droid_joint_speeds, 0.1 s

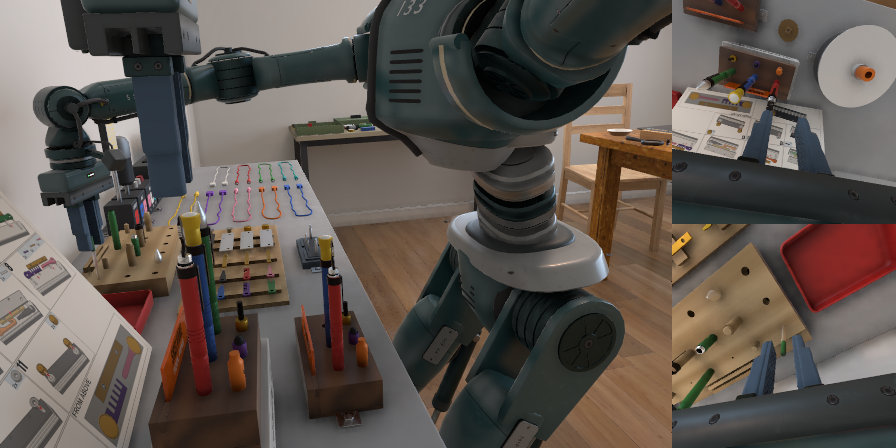R joints 85 14 -91 52 -93 86 -124, 600 -115 103, -1 -1 -100, 30 95 -1, 20. L joints 126 75 -106 112 -74 103 -142, 379 358 291, 2 -2 -100, 0 100 -2, 27. Torso joints 391. Base. Camera 320 699 354, -14 -94 -30, -99 16 -5

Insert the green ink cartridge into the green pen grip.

[-0.02, 0.00, 0.00, 0.00, -0.01, -0.02, 0.00, 0.82, 0.00, 0.00, 0.00, 0.00, 0.00, 0.00, 0.00, 0.76, 0.000, 0.000, 0.000, 0.00]
